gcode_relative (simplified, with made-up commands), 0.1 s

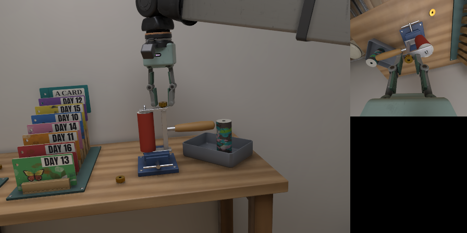R 705 594 175, 0 0 -100, 28 96 0, 30. Camera 10 642 299, 97 -11 -24, -12 -99 -6

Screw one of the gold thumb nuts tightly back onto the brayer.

G4 P0
